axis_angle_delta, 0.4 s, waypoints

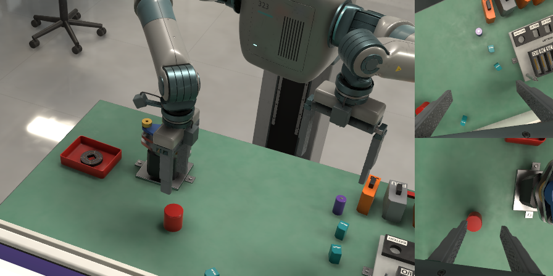R 697 60 125, -1 0 -100, -99 -15 1, 66. L 582 372 265, 0 0 -100, 0 100 0, 128. Camera 1545 634 1051, -68 -40 -62, -56 83 8

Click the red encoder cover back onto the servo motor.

right position: 2.1 1.9 -5.4; rotation: -0.04 -0.40 0.91 1.7
left position: 0.0 0.0 0.0; rotation: 0.94 0.34 0.08 0.1
